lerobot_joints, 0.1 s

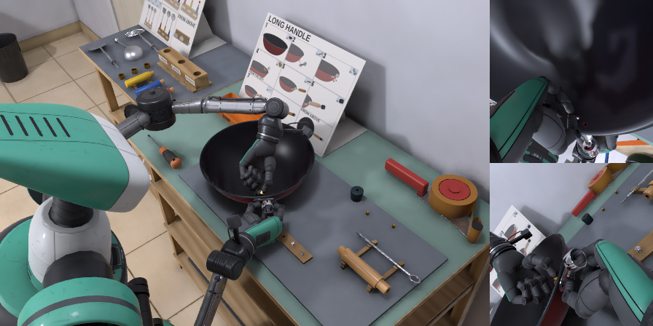R joints 25 12 -38 123 7 -41 99, 515 109 73, 22 97 -14, 96 -24 -13, 0, tips 18 35 106, 19 54 108, 7 44 68, -10 41 60, -21 40 55. L joints 98 46 -77 80 125 -104 130, 517 126 81, -33 -89 -31, 42 -43 80, 0, tips 18 -36 106, 19 -55 108, 7 -44 67, -10 -42 60, -21 -41 54. Torso joints 108. Base. Camera 298 -659 952, 17 71 -68, 95 -30 -8
{"right_j1.pos": 25.1, "right_j2.pos": 12.3, "right_j3.pos": -38.4, "right_j4.pos": 123.3, "right_j5.pos": 6.6, "right_j6.pos": -41.2, "right_j7.pos": 99.2, "right_grip.pos": 0, "right_thumb_x.pos": 17.6, "right_thumb_y.pos": 35.2, "right_thumb_z.pos": 106.4, "right_index_x.pos": 19.2, "right_index_y.pos": 54.3, "right_index_z.pos": 107.8, "right_middle_x.pos": 6.7, "right_middle_y.pos": 44.2, "right_middle_z.pos": 68.1, "right_ring_x.pos": -9.9, "right_ring_y.pos": 41.0, "right_ring_z.pos": 60.1, "right_little_x.pos": -21.2, "right_little_y.pos": 39.8, "right_little_z.pos": 54.6, "left_j1.pos": 98.4, "left_j2.pos": 46.1, "left_j3.pos": -77.2, "left_j4.pos": 80.3, "left_j5.pos": 125.3, "left_j6.pos": -103.7, "left_j7.pos": 130.5, "left_grip.pos": 0, "left_thumb_x.pos": 17.7, "left_thumb_y.pos": -35.9, "left_thumb_z.pos": 106.2, "left_index_x.pos": 18.7, "left_index_y.pos": -54.7, "left_index_z.pos": 108.3, "left_middle_x.pos": 6.5, "left_middle_y.pos": -44.4, "left_middle_z.pos": 66.7, "left_ring_x.pos": -9.6, "left_ring_y.pos": -42.0, "left_ring_z.pos": 60.0, "left_little_x.pos": -21.2, "left_little_y.pos": -40.7, "left_little_z.pos": 54.4, "t1.pos": 108.4, "forward.pos": 0.0, "left.pos": 0.0, "turn_left.pos": 0.0}

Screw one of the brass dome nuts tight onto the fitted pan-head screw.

{"right_j1.pos": 25.1, "right_j2.pos": 12.2, "right_j3.pos": -38.4, "right_j4.pos": 123.3, "right_j5.pos": 6.6, "right_j6.pos": -41.2, "right_j7.pos": 99.2, "right_grip.pos": 0, "right_thumb_x.pos": 17.5, "right_thumb_y.pos": 37.3, "right_thumb_z.pos": 105.2, "right_index_x.pos": 19.2, "right_index_y.pos": 51.9, "right_index_z.pos": 106.7, "right_middle_x.pos": 6.7, "right_middle_y.pos": 44.3, "right_middle_z.pos": 67.9, "right_ring_x.pos": -10.0, "right_ring_y.pos": 41.0, "right_ring_z.pos": 60.0, "right_little_x.pos": -21.1, "right_little_y.pos": 40.3, "right_little_z.pos": 54.3, "left_j1.pos": 98.0, "left_j2.pos": 44.9, "left_j3.pos": -77.1, "left_j4.pos": 79.5, "left_j5.pos": 125.0, "left_j6.pos": -104.0, "left_j7.pos": 128.5, "left_grip.pos": 0, "left_thumb_x.pos": 18.1, "left_thumb_y.pos": -38.2, "left_thumb_z.pos": 105.1, "left_index_x.pos": 19.7, "left_index_y.pos": -51.6, "left_index_z.pos": 106.2, "left_middle_x.pos": 6.5, "left_middle_y.pos": -43.4, "left_middle_z.pos": 67.7, "left_ring_x.pos": -9.6, "left_ring_y.pos": -41.0, "left_ring_z.pos": 60.0, "left_little_x.pos": -20.8, "left_little_y.pos": -40.8, "left_little_z.pos": 54.5, "t1.pos": 108.4, "forward.pos": 0.1, "left.pos": -0.1, "turn_left.pos": 0.0}
